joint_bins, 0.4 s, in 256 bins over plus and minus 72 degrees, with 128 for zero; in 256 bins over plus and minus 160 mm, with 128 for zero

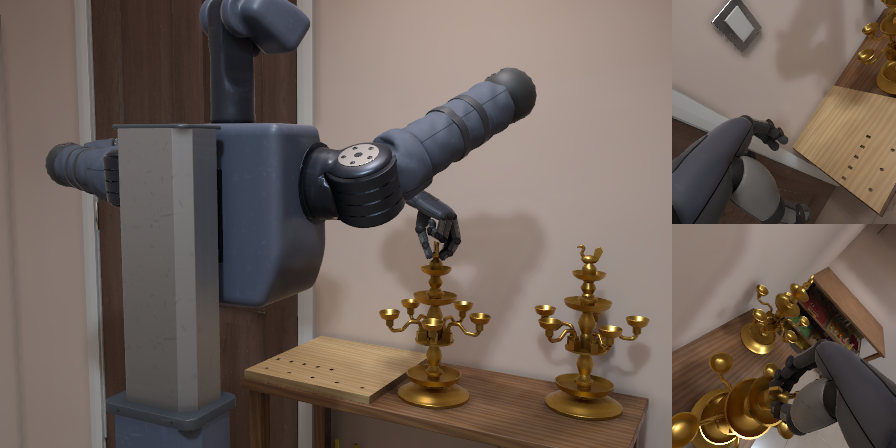R joints 121 29 -121 112 94 -101 153, 473 -202 306, 0 0 -100, 17 -98 0, 11, tips 13 33 124, 26 56 125, 8 61 125, -10 43 56, -22 42 51. L joints 95 71 -82 127 -98 67 -150, 460 220 343, 0 0 -100, -87 50 0, 77, tips 15 -1 124, 24 -92 125, 6 -92 125, -10 -40 66, -21 -39 60. Torso joints 727. Base. Camera -876 -654 529, 89 45 -12, 45 -89 0

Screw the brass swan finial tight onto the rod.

126 125 128 122 135 124 139 39 123 101 139 132 142 133 130 142 135 128 128 128 128 128 128 128 128 128 128 128 128 128 205 128 128 128 128 128 128 128 128 128 128 128 128 128 128 128 128 128 128 128
